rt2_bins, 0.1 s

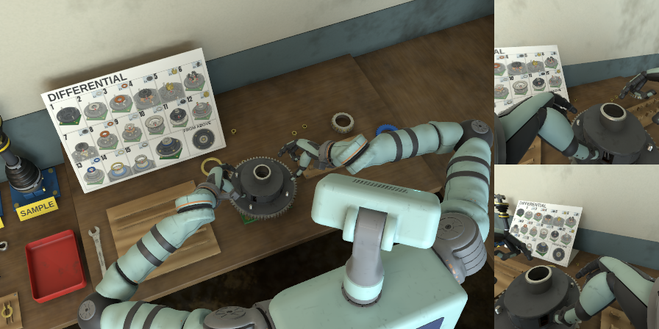R 471 -46 140, 3 62 -78, 100 -2 2, 43, tips 13 2 105, 13 77 106, 5 37 62. L 473 88 142, 0 -67 -74, -100 2 -2, 44, tips 13 -1 105, 13 -78 105, 6 -37 62. Base. Camera -86 269 1180, 49 -18 -85, -37 -93 -1

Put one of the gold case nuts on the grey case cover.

0 135 120 129 121 126 141 164 128 131 128 128 125 128 128 128 128 132 130 133 134 126 114 165 128 124 128 128 132 128 128 128 128 128 128 128
